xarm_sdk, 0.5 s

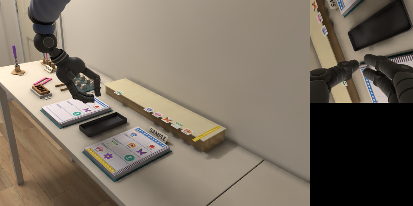R 745 -105 58, 56 -14 -82, -77 28 -58, 7, tips 0 -16 177, 15 14 178, -15 14 178. Camera 380 -1062 530, 51 74 -44, 84 -55 5
arm.set_servo_cartesian([745.0, -105.0, 58.4, -144.8, 3.1, -107.9])
arm.set_gripper_position(41)
arm.move_thumb(0.0, -15.9, 177.1)
arm.move_index(15.2, 14.0, 177.8)
arm.move_middle(-15.2, 14.1, 178.0)

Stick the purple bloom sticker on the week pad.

arm.set_servo_cartesian([686.7, -77.3, 32.2, -147.8, 0.3, -114.0])
arm.set_gripper_position(43)
arm.move_thumb(0.0, -15.8, 177.1)
arm.move_index(15.2, 14.7, 177.8)
arm.move_middle(-15.2, 14.6, 178.0)
